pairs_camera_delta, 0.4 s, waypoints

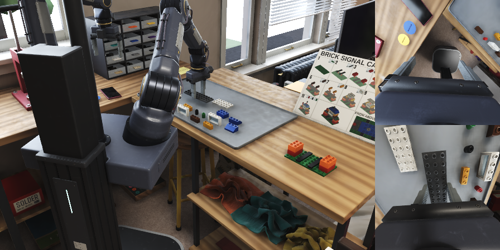R 51 -148 1611, 2 88 48, -76 33 -56, 47. L -349 -315 1497, 3 88 48, 96 12 -27, 110. Base. Camera 700, -3 -88 -48

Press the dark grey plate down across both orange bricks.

R: position x=+88 y=+29 z=-116 rotation rx=+0.0 ry=+0.4 rz=+0.3 grip=-10 | L: position x=+0 y=+0 z=+0 rotation rx=+0.1 ry=+0.0 rz=+0.0 | base forward=+0 left=+0 turn_left=+0.0
